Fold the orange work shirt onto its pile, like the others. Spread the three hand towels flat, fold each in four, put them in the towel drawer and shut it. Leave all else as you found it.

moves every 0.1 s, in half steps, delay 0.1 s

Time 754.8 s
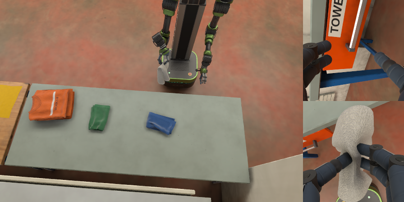C566 R533902518496584446406514530005t500490642i512512646m488512646e538923605 L636968507492539408495592539062t500540646i512461647m488461647e661925635

R491498504 L497516501502506488500i500501500
hold
Lt500501500
L501500503
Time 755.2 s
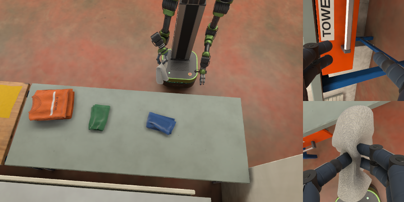C566 R531901518496584446406514530005t500490642i512512646m488512646e538923605 L635971507492541409503591541060t500539646i512462647m488462647e661925634

hold
R501498503498500499500
hold
L502500501
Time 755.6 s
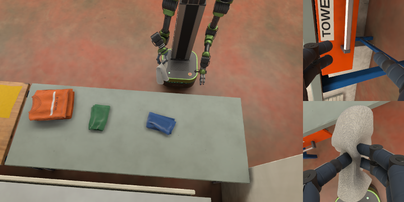C566 R531901518496584446406514529005t500490642i512512646m488512646e538923605 L635972507492541409503591541060t500539646i512462647m488462647e661925634

hold
L502500501
hold
hold
hold
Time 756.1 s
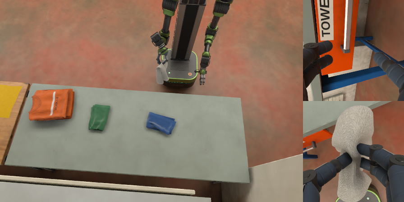C566 R531901518496584446406514529005t500490642i512512646m488512646e538923605 L636972507492541409503591541060t500539646i512462647m488462647e661925634

hold
hold
hold
hold
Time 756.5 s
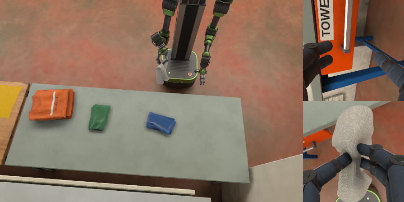C566 R531901518496584446406514529005t500490642i512512646m488512646e538923605 L636972507492541409503591541060t500539646i512462647m488462647e661925634

hold
hold
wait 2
L493504492496498500500
L485508481491498500500t500498500i500503500m500503500
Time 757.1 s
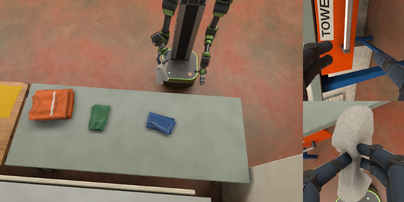C566 R531901518496584446406514529005t500490642i512512646m488512646e538923605 L635972506493540409503592540060t500539646i512462647m488462647e661925633

L474514465487498500500t500494499i500504499m500504499
L466518454484498500500t500497500i500503500m500503500
L461522447481498501500t500495500i500504500m500504500
L461522447481498501500t500488498i500510499m500510499
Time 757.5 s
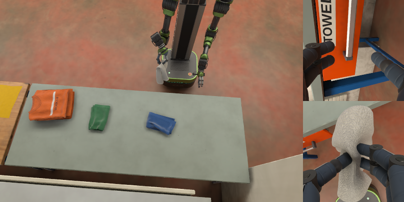C566 R531901518496584446406514529005t500490642i512512646m488512646e538923605 L630975499494531405503595531053t500535645i512465646m488465646e659926627

L462522445479500500500t500498500i500502500m500502500
L464520444481500501500t500491498i500507499m500507499
L468520442483500502500t500504501i500499501m500499501
L475516441487498502500
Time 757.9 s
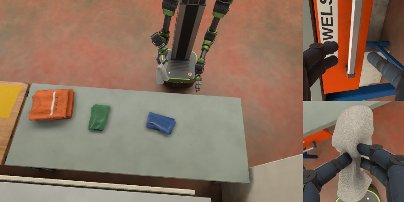C566 R531901518496584446406514529005t500490642i512512646m488512646e538923605 L623979488494520402502598520039t500527644i512471646m488471646e656926617

L483512447
L492508457
Li500499500m500499500
L501500489
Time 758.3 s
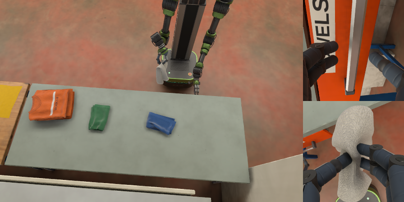C566 R531901518496584446406514529005t500490642i512512646m488512646e538923605 L621981480495517402501599517045t500532645i512470647m488470647e653925608

hold
hold
R502498501
L500498500
L500500488
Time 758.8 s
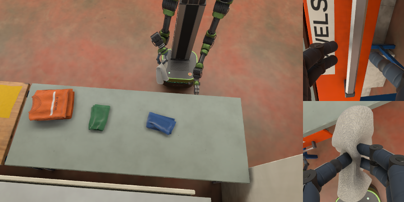C566 R531901518496584446406514529005t500490642i512512646m488512646e538923605 L621981479495517402501599517046t500532645i512469647m488469647e652925607

L498504474
L500504463
L500506463
L500502475
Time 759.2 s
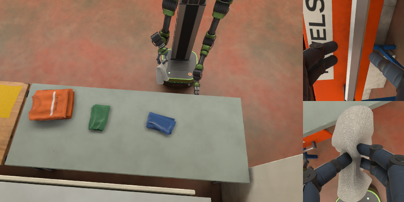C566 R531901518496584446406514529005t500490642i512512646m488512646e538923605 L621982474495517402501599517046t500532645i512469647m488469647e651924602

L500502488
hold
hold
R501498503
Lt500499500i500501500m500501500
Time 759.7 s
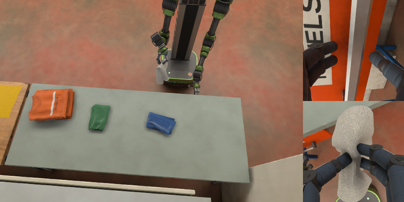C566 R531901518496584446406514529005t500490642i512512646m488512646e538923605 L621982472495517402501599517046t500532645i512469647m488469647e650923600

Lt500495500i500505500m500505500
hold
Lt500495500i500505500m500505500
Lt500498500i500501500m500502500
Lt500493499i500506499m500506499
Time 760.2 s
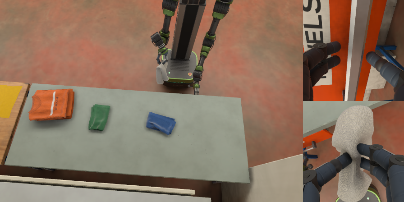C566 R531901518496584446406514529005t500490642i512512646m488512646e538923605 L621982472495517402501599517035t500527645i512474647m488474647e650923600

Lt500498500i500503500m500503500
Lt500492498i500507498m500507498
Lt500500501i500501500m500501500
Lt500493498i500505499m500505499
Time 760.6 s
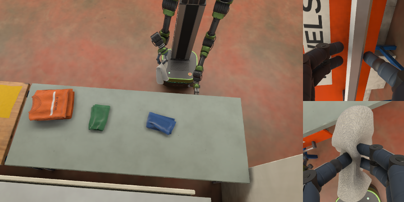C566 R531901518496584446406514529005t500490642i512512646m488512646e538923605 L621982472495517402501599517025t500521644i512479646m488479646e650923600

Lt500499501i500502501m500502501
Lt500497501i500503501m500503501
Lt500498501i500503501m500503501
Lt500497500i500504500m500504500
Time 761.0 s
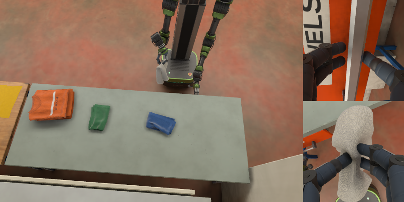C566 R531901518496584446406514529005t500490642i512512646m488512646e538923605 L621982472495517402501599517020t500518645i512482647m488482647e650923600

Lt500495500i500505500m500505500
Li500505500m500505500
Lt500501500i500505500m500505500
Li500505500m500505500
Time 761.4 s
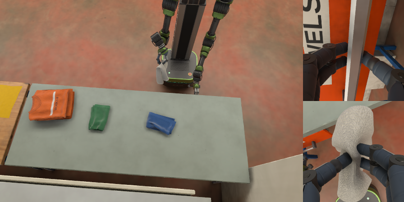C566 R531901518496584446406514529005t500490642i512512646m488512646e538923605 L621982472495517402501599517012t500516646i512487647m488487647e650923600

Li500505500m500505500
Li500505500m500505500
Li500505500m500505500
Lt500498499i500502499m500502499
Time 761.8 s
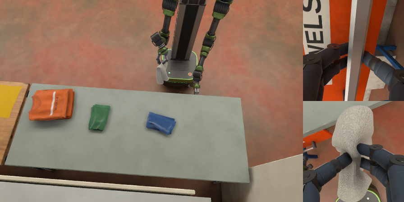C566 R531901518496584446406514529005t500490642i512512646m488512646e538923605 L621982472495517402501599517008t500518645i512492647m488492647e650923600

Lt500488496i500508496m500508496
Lt500479490i500515492m500515492
L501498503t500476487i500518490m500518490
Lt500478488
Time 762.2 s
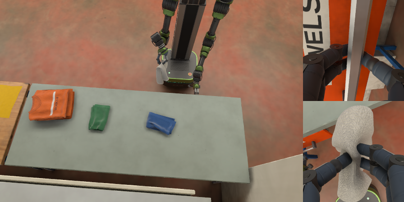C566 R531902518496584446406514529005t500490642i512512646m488512646e538923605 L621983471495517402501598517000t500512643i512497644m488497644e650923599

Lt500480490i500514493m500515493
Lm500512494
Li500511495
hold
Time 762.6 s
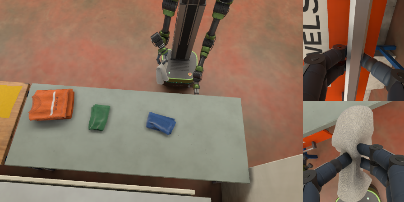C566 R531901518496584446406514529005t500490642i512512646m488512646e538923605 L621983471495517402501598517000t500511642i512500643m488499643e650923599

hold
hold
hold
L500494512
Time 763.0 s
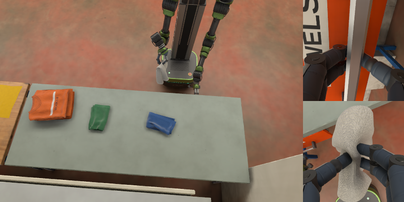C566 R531901518496584446406514529005t500490642i512512646m488512646e538923605 L621983471495517402501598517000t500511642i512500643m488499643e650923599

L502494517
L502494522
L502494526t500481490i500512493m500513493
L501494528
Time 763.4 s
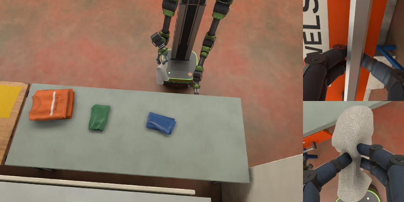C566 R531902518496584446406514529005t500490642i512512646m488512646e538923605 L621983472495517402501598517000t500511642i512500643m488499643e650923600

L502494526
L501494523
L501494519
L501494519
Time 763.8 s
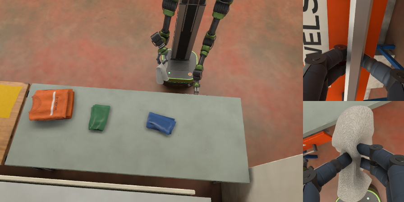C566 R531901518496584446406514529005t500490642i512512646m488512646e538923605 L621983476495517402501598517000t500510642i512501642m488501643e651924603

L502494522
L502494522
L502494522t500482491i500510496m500510495
L500494521
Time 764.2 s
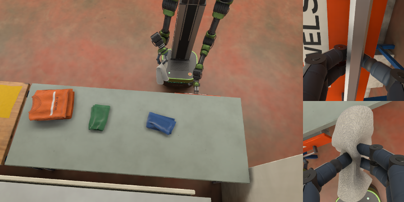C566 R531901518496584446406514529005t500490642i512512646m488512646e538923605 L621983478495517402501598517000t500510642i512501642m488501643e652925606

L502494522
L502492522t500481490i500511494m500511494
L500492521
L500494521
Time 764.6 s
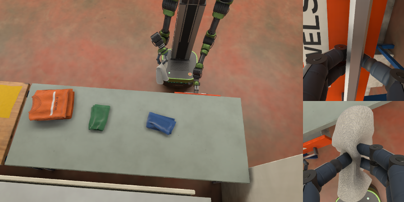C566 R531901518496584446406514529005t500490642i512512646m488512646e538923605 L621983480495518402501598518000t500509642i512502643m488501643e653925608

L500494521
L502494522
L502494522
L500494521
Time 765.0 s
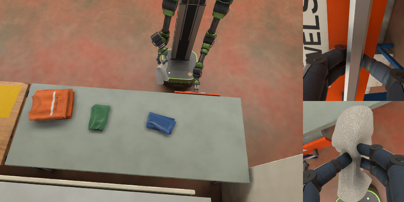C566 R531901518496584446406514529005t500490642i512512646m488512646e538923605 L622983483495517402501598517000t500509642i512502643m488501643e653925610

L500494521
L500494521
L501494523
L501494523
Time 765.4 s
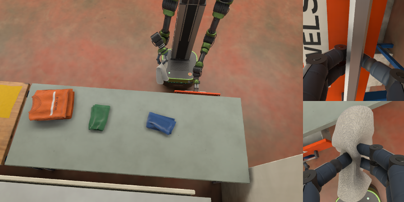C566 R531901518496584446406514529005t500490642i512512646m488512646e538923605 L622983485495517402501598517000t500509642i512502643m488501643e654925613

L500494521
L500494521
L500492521
L500492521
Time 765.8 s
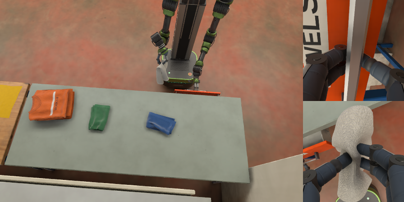C566 R531901518496584446406514529005t500490642i512512646m488512646e538923605 L622983488495518402501598517000t500509642i512502643m488501643e655926615

L500494521
L500494521
L499494522
L499494522
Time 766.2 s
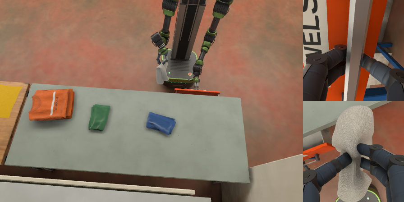C566 R531901518496584446406514529005t500490642i512512646m488512646e538923605 L622983490495518402501598517000t500509642i512502643m488501643e656926617

L499494522
L500492521
L500494521
L500494521
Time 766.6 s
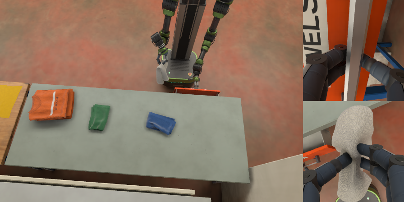C566 R531901518496584446406514529005t500490642i512512646m488512646e538923605 L622983493495518402501598518000t500509642i512502643m488501643e657926619

L500494521
L499492522
L499492522
L500494521
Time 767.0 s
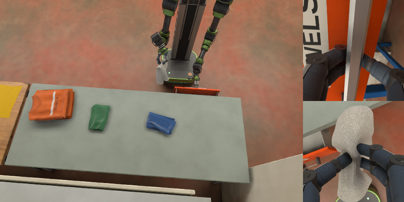C566 R531901518496584446406514529005t500490642i512512646m488512646e538923605 L622983496495518402501598518000t500509642i512502643m488501643e658926622

L500494521
L500494521
L499494522
L499494522
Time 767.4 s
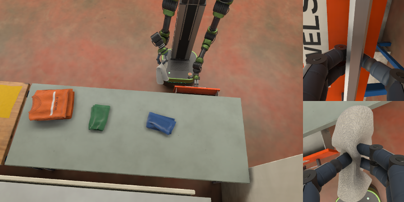C566 R531901518496584446406514529005t500490642i512512646m488512646e538923605 L622983498495517402501598517000t500509642i512502643m488501643e659926624

L500494521
L500494521
L500494521
L499494522
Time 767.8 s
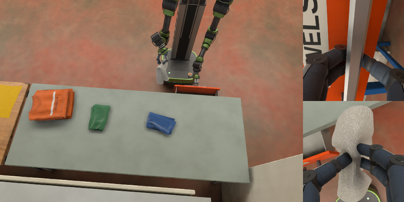C566 R531901518496584446406514529005t500490642i512512646m488512646e538923605 L623983500495517402501598517000t500509642i512502643m488501643e660926626

L499494522
L499494522
L500494521
L500494521
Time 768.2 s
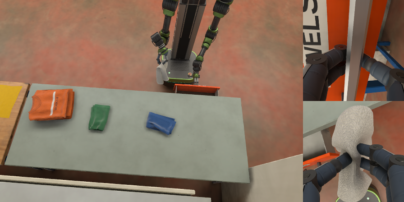C566 R531901518496584446405514529005t500490642i512512646m488512646e538923605 L623983503495517402501598517000t500509642i512502643m488501643e661925628

L498494520
L499494522
L499494522
L499494522
